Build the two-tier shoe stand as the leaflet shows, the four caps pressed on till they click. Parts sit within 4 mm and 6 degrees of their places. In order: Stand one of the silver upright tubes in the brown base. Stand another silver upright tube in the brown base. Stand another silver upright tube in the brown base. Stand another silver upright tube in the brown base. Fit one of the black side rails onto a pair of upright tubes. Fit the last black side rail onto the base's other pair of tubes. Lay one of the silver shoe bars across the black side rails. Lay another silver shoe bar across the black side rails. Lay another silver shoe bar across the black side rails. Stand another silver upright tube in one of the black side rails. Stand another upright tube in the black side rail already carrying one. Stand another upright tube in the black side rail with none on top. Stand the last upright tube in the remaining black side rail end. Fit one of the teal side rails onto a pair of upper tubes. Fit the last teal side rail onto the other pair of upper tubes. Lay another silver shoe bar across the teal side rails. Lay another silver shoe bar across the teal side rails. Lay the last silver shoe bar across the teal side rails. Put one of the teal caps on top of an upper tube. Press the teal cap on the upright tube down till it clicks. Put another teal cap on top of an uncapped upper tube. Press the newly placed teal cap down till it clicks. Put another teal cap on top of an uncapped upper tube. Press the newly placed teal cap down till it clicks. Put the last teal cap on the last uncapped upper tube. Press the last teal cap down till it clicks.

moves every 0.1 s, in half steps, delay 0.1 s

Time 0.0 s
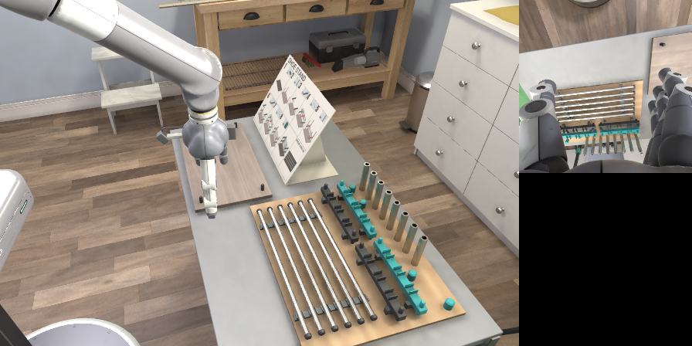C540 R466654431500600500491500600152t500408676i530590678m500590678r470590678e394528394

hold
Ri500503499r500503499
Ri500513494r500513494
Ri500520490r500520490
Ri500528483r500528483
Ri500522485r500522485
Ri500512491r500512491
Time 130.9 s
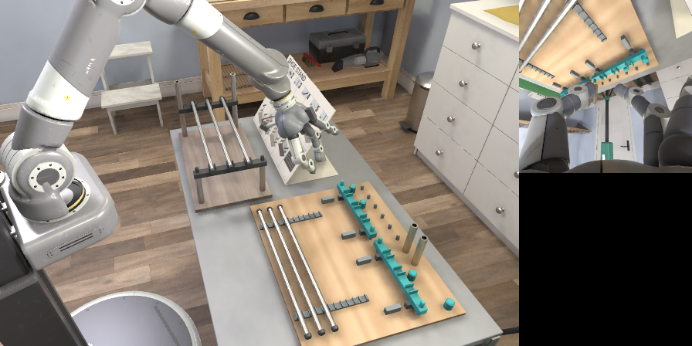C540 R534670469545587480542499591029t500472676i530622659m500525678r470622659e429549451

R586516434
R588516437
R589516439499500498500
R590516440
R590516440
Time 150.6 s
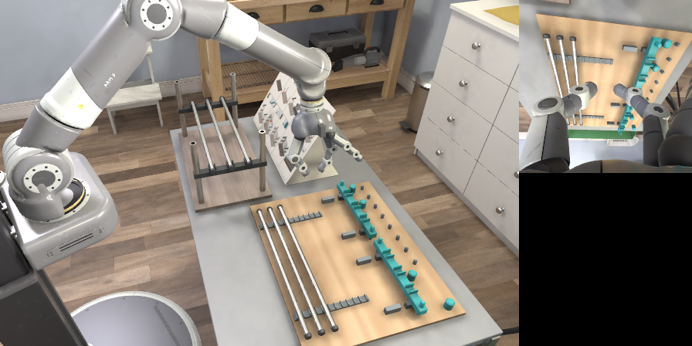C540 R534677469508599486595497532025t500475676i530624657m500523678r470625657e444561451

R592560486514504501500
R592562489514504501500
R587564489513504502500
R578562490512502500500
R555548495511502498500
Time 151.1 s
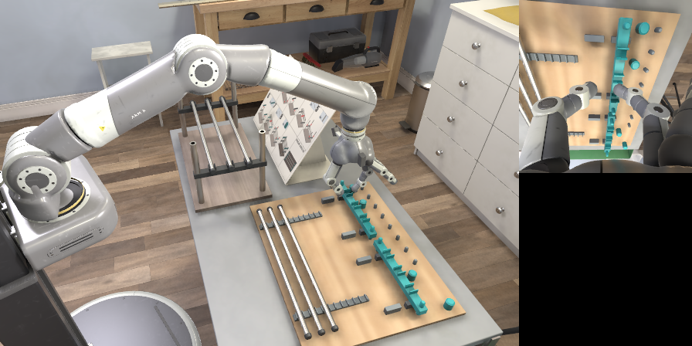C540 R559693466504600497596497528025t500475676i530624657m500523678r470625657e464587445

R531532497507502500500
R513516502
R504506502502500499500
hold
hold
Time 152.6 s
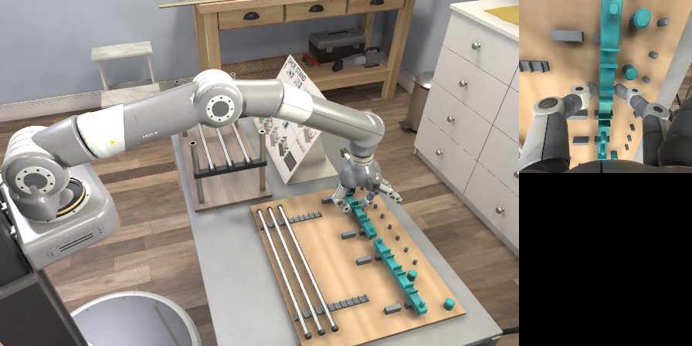C540 R565710466506600501596494527022t500476676i530624657m500522678r470625657e471605442

Rt500501500m500499500
Rt500508497i500497503m500486494r500497503
Rt500517493i500493506m500473487r500494505
Rt500522490i500493506m500467483r500493506
R500498500i500492506r500492506
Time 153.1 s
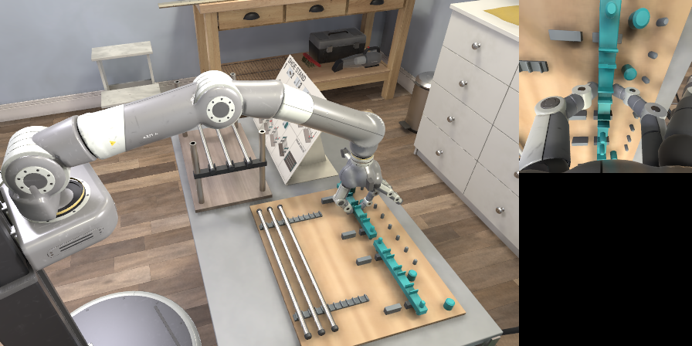C540 R565710466506600501596494527016t500479675i530620661m500518677r470621660e471606442

R500490500t500523490i500492506m500467484r500492506
R500482500i500492506m500466483r500492506
R500474500t500523490i500492505r500492505
R498466501500502500500i500492505r500492505
R490446503500510500500i500493504r500492505
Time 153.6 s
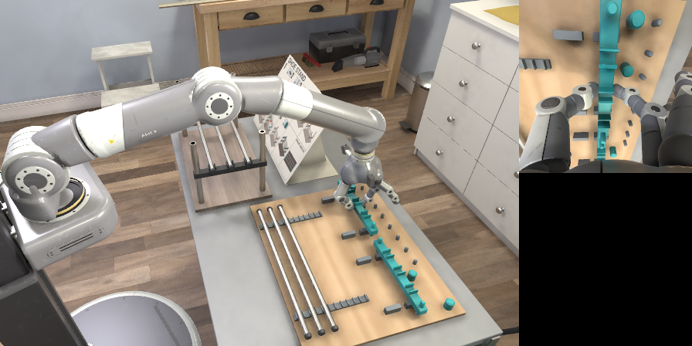C540 R565706466506600501596494527015t500480675i530608670m500518677r470609669e471603442

R479424504500518500500i500492504r500492505
R460410508500522500500r500492504
R441410515499524503500i500494503r500493504
R429416522499524503500i500494503r500494503
R424422525498526501500
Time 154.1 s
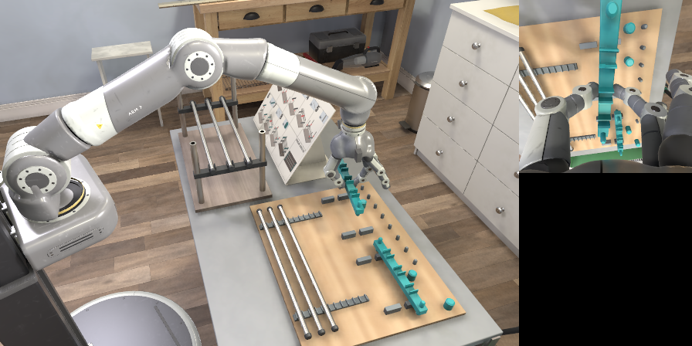C540 R555685468506600501599494509015t500480675i530599675m500518677r470598675e463583444

R418428527498526501500
R415434533499524503500
R413438539499524503500
R413442541499526503500
R413444546499526503500
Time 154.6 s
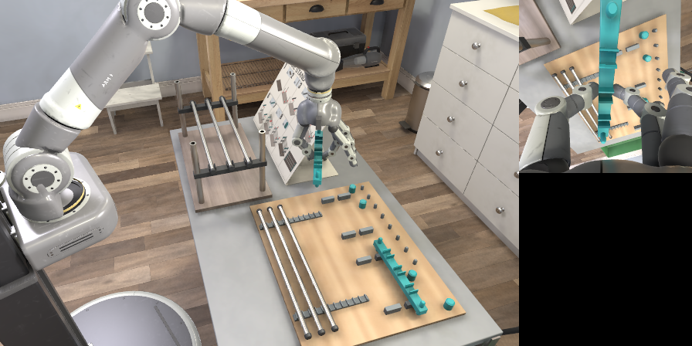C540 R532666477506600499599494485015t500480675i530595676m500518677r470595676e444560448

R416446551499524503500
R419450559499524503500
R420454565499526503500
R422458568498526501500
R424460572498524501500
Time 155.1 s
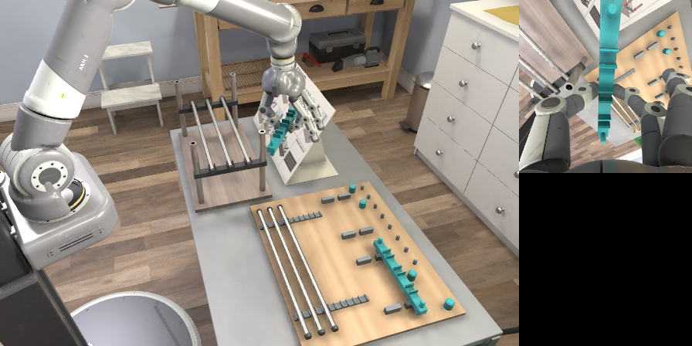C540 R509652492505600498592494461015t500480675i530595676m500518677r470595676e425547452

R427462577499524503500
R429464580501526502500
R432470584500526500500
R433472585498524501500
R435476586499524503500
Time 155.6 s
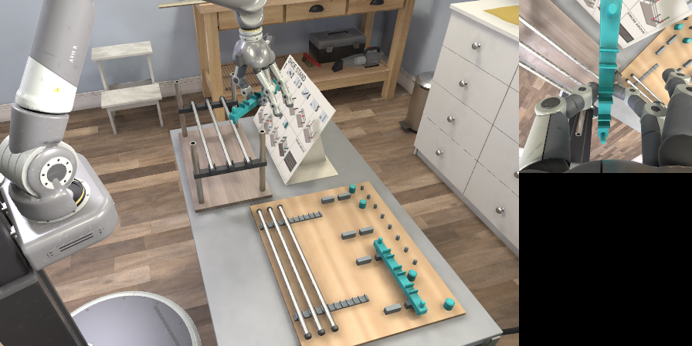C540 R489643513505600497580494440015t500480675i530595676m500518677r470595676e413544456

R438482587501524502500
R437484590501524502500
R438486591500526500500
R440494593500526500500
R440498593501524502500
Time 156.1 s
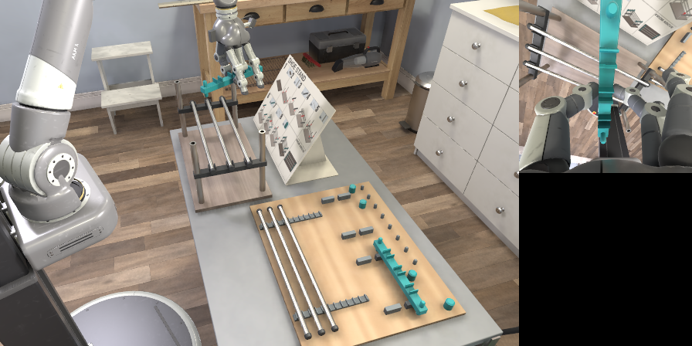C540 R472638538503600495563494422015t500480675i530595676m500518677r470595676e407547467

R440502593503524501500
R440506593502524499500
R441512592500524500500
R444520593501524502500
R450530587503524501500
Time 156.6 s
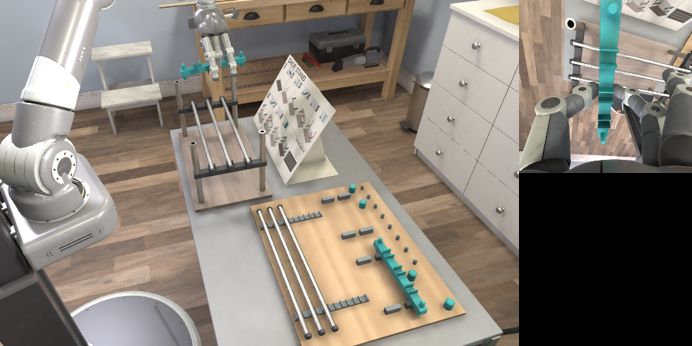C540 R455640563502600495543494410015t500480675i530595676m500518677r470595676e402558481

R454536575502522499500
R469534549502516499500
R485530525503510501500
R497514507
R500502500
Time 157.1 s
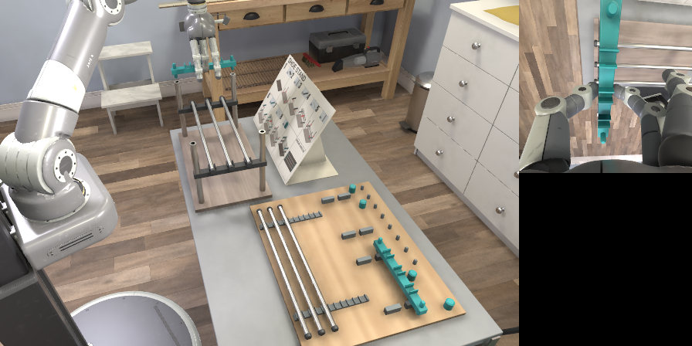C540 R446649578501600495528495404015t500480675i530595676m500518677r470595676e401571493

R500498500500500500500
hold
hold
R501506502
R500512504500502500500
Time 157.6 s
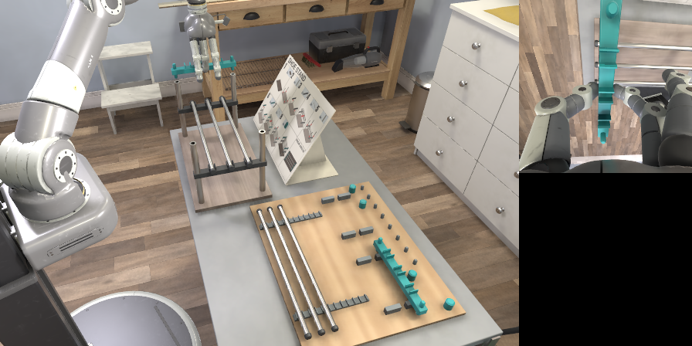C540 R446649578501600495528495404015t500480675i530595676m500518677r470595676e401572493

R499520503
R500522500
R502522499
R502522499
R500518500
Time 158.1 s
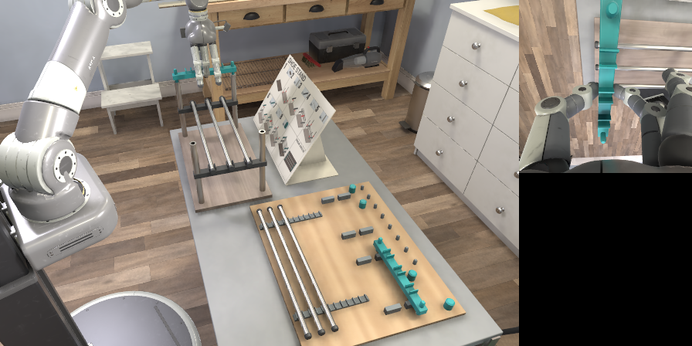C540 R446655578501600495527495404015t500480675i530595676m500518677r470595676e401573494

R499510498
R500504500
R500500500
hold
hold
Rt500512495m500482493
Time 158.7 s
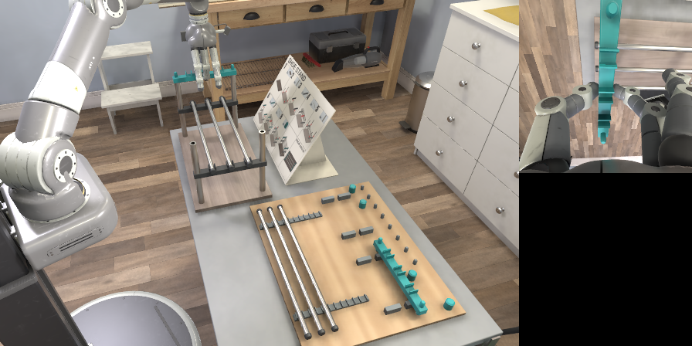C540 R446657578501600495527495404015t500479675i530595676m500518677r470595676e401574494

Rt500501500m500499500
R502498499t500498500m500501500
Rt500497500m500502500
Rt500496500m500503500
R500500500
Ri500502499r500502499
R500496500t500498500i500515492m500502500r500515492
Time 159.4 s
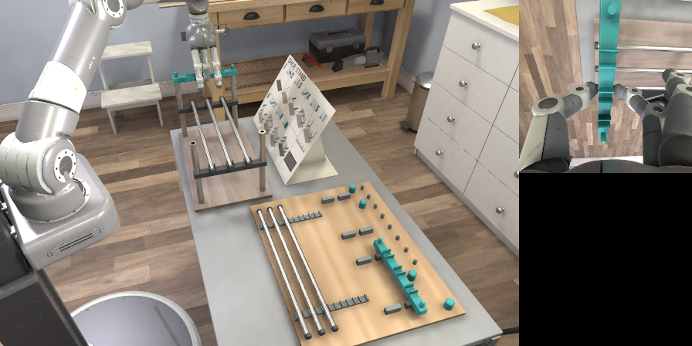C540 R446657578501600495527495404024t500475675i530595676m500522678r470595676e401574494

R500486500t500498500i500520488m500502500r500522487
R500472500t500500501i500520487m500500501r500522486
R499462498t500501500i500516489m500499500r500514490
R507456489500496500500i500511492m500499500r500509493
R522454470498488501500i500507494
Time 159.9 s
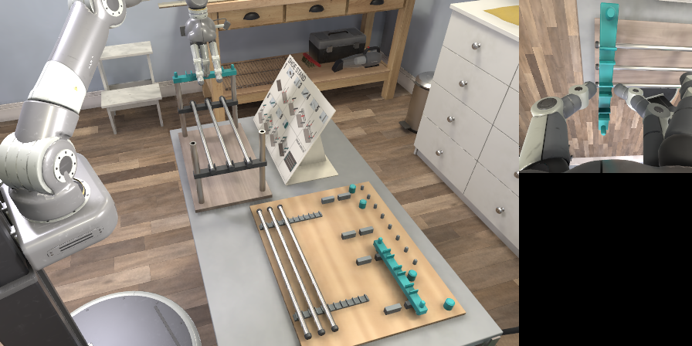C540 R446651578501600495527495404027t500474676i530617663m500524678r470619662e401573494

R542460449499484503500r500503497
R557476428499480503500i500501499r500503497
R567490417497478502500r500504497e527456453
R567500415497478502500i500503497r500505496
R566506416497480502500i500504496r500503497
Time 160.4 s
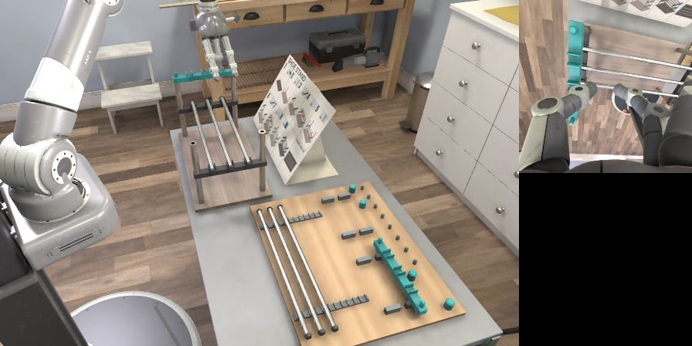C540 R458643563501600494542495409026t500474676i530621660m500523678r470622660e405562484

R566508416498480501500
R566510416498480501500i500503497
R566514416497480502500r500503497
R566516416497478502500
R567516417497478499500i500503497
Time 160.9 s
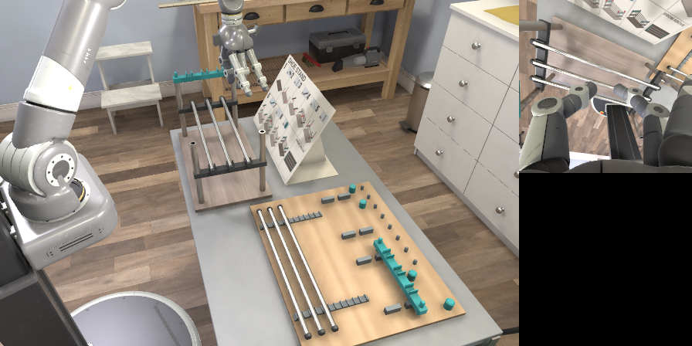C540 R477646540500600493559494420026t500474676i530620661m500523678r470622659e412555473

R566516416497480499500
R566520416497480502500i500503497
R567522417497478502500i500503497
R567522417497478499500i500503497
R564520417497480499500i500503497
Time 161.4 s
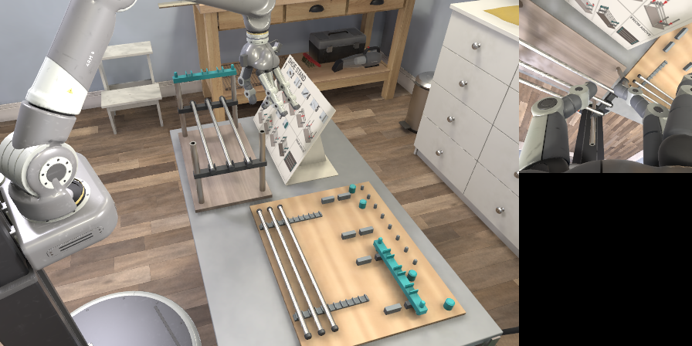C540 R495651517500600491575493434026t500474676i530618663m500523678r470623659e421553466

R564520417497480499500i500503497
R565524418497480499500
R565526418497478499500i500505496
R564526417497478499500i500506495
R564526417497480499500
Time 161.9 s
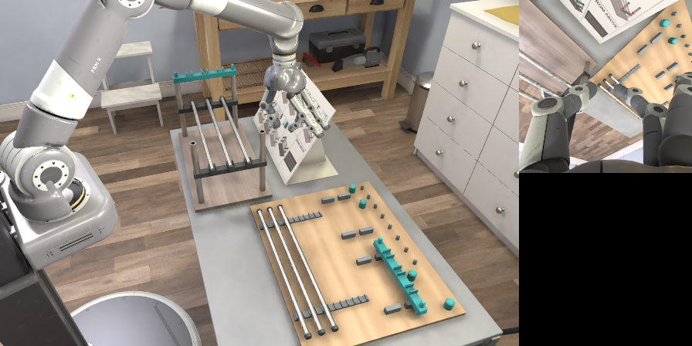C540 R513657495502599489587492451026t500474676i530616665m500523678r470623659e430554459

R565526418497480499500i500505496
R565530418497478499500i500505496
R563530419497478499500i500505496
R563530419497480499500i500503497
R563530419498480497500r500503497
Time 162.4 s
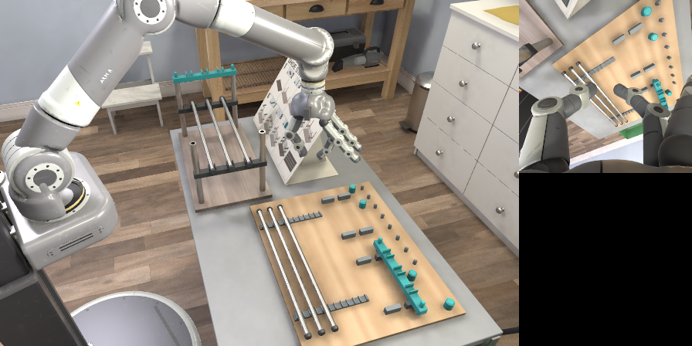C540 R532665472505599487595492470026t500474676i530623659m500523678r470623659e442560452

R562532418498478497500
R562532418497478499500
R563534419497480499500
R564536421498480497500
R562536420498478497500
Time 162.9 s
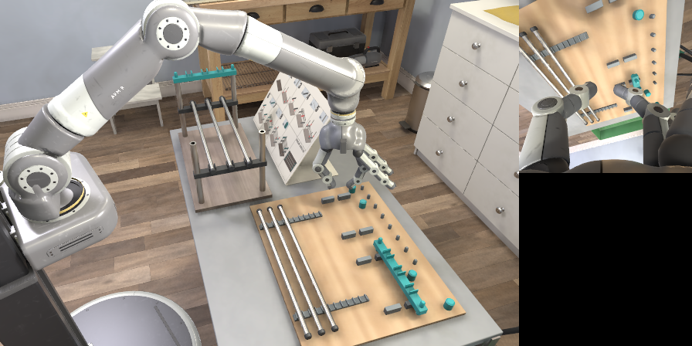C540 R550674450508599486599491490026t500474676i530624657m500523678r470622659e454569443

R562538420498478497500
R562540420499480498500
R560542421499480498500
R560544421498478497500
R559548427498478497500
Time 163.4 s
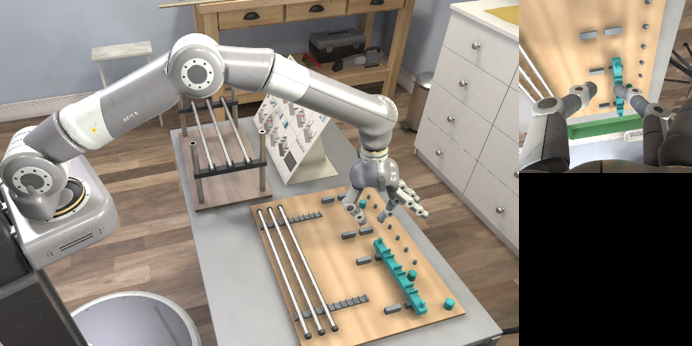C540 R567685428511598486599490511026t500474676i530624657m500523678r470622659e466583431

R554550434498480497500
R542548446498484497500
R525538468498488497500
R512524488499492498500
R505510497
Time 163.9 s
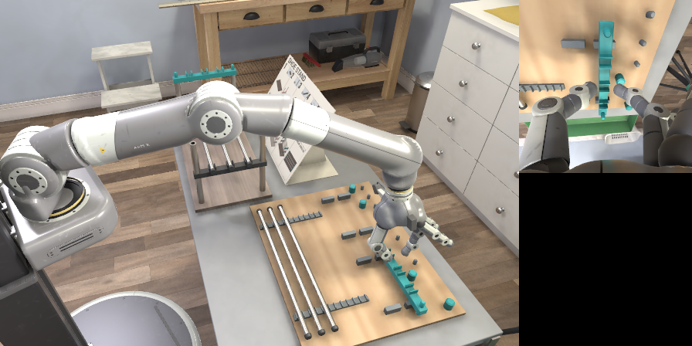C540 R580698412515598487595489528026t500474676i530624657m500523678r470622659e474602421

hold
hold
hold
hold
R497510502501500497500
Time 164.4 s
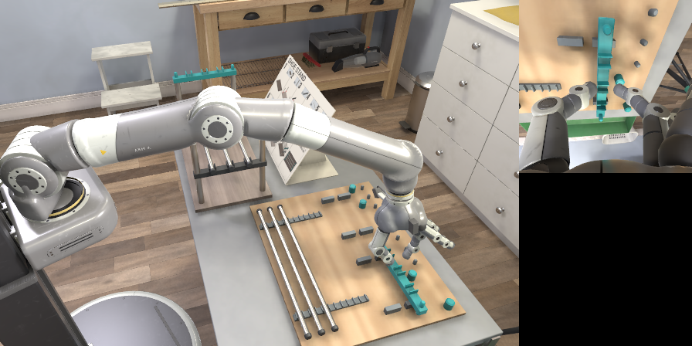C540 R580699412515598487595489529026t500474676i530624657m500523678r470622659e475603420

R495520503500500496500
R497528502
R500532500
R499534498
R500528500
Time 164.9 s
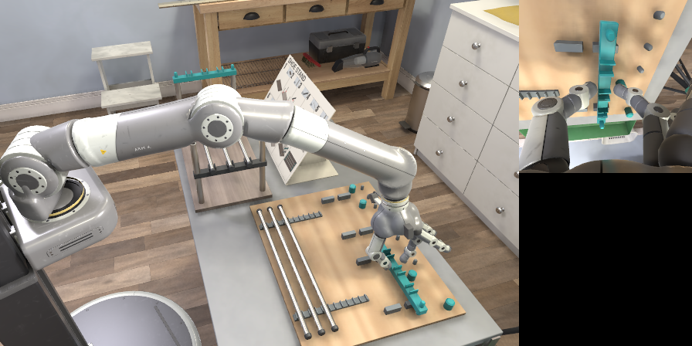C540 R580705412517598487595487529026t500474676i530624657m500523678r470622659e475603421

R498520501
R500512500t500503500m500496500r500502498
R501506502t500504500m500495500
R503502501t500504500m500495500
Rt500504500m500496500r500503497
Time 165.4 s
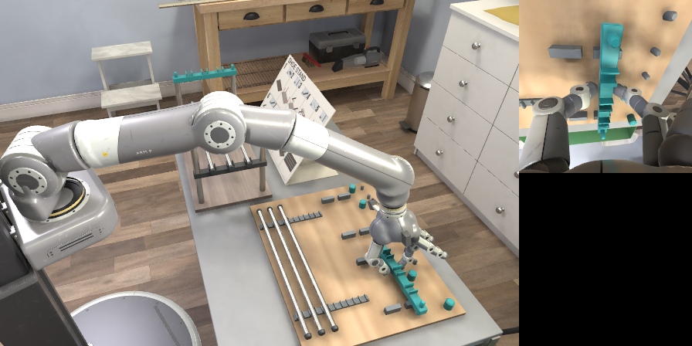C540 R580710412517598487595487529021t500476676i530624657m500521678r470622660e476607421

Rt500504498i500499501m500492497r500503497
Rt500513495i500494505m500478491r500499500
R500498500t500521491i500493506m500467483r500496503
R500490500t500521491i500492506r500494505
R500482500t500522491i500492506m500468484r500495504
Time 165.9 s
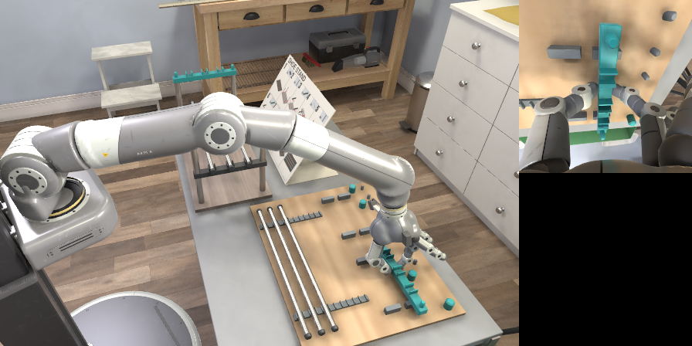C540 R580710413517598487595487529016t500478675i530620661m500517678r470616664e476607421

R500474500t500521491i500492506m500469485r500496503
R497466502500498500500i500492505r500496502
R485450507500490500500i500492505r500497502
R467438515500480500500i500492505m500470485
R445436524498472501500i500492505r500495503
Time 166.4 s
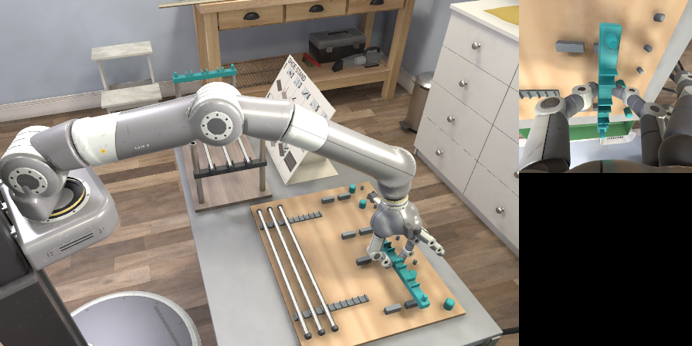C540 R579702413518598487594487532015t500479675i530608669m500517677r470608670e474599421

R427442535498470501500t500520492i500492505r500496502
R418450538500470500500i500493504
R413454541501470502500m500470486r500497502
R410456541499470503500i500498501r500495503
R409460543499470503500e438422491
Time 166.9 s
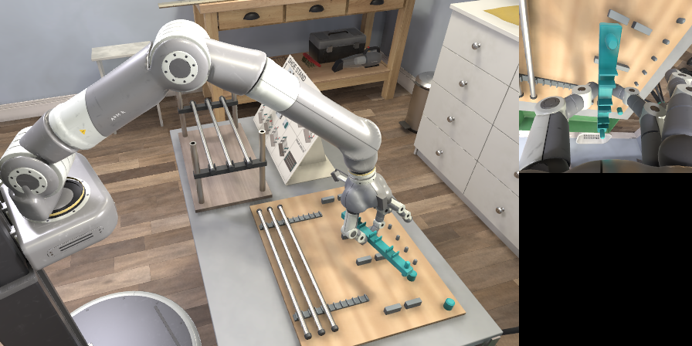C540 R559687422522597493581486557015t500479675i530598675m500517677r470605672e459569421

R409462543499470503500i500499500r500499501e436432487
R411460542499468503500r500499500e435438493
R412460544501468502500i500499500m500471486r500501499
R413460546501470502500i500498500r500502499
R413462546499470503500r500499500
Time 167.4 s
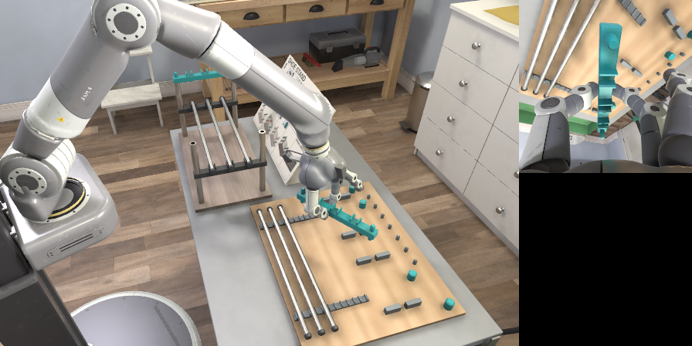C540 R534676434523597499560487579015t500479675i530596676m500517677r470600674e441549419

R413462546499470503500
R414462548499470503500r500499500
R415460549500468500500r500498501
R417460553501468502500r500497501
R419460556499470503500
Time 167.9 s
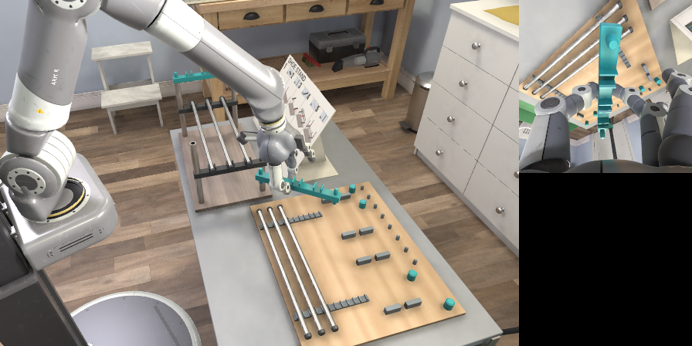C540 R510666446523597505535487593015t500479675i530594676m500518677r470600674e421537418

R423460558499470503500
R423460561501468502500r500498501
R424460563501468502500
R427462565501470502500
R430464570501470502500
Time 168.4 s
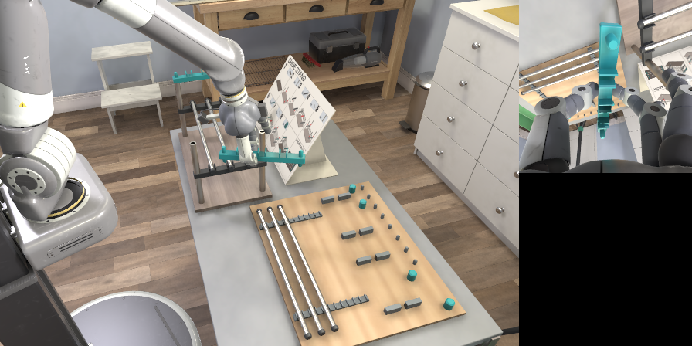C540 R488655462520597511506488599015t500479675i530594676m500518677r470595676e401531419

R433466574501468502500
R435472574500470500500
R440482571501472502500
R461500552501478502500
R482512528501486502500
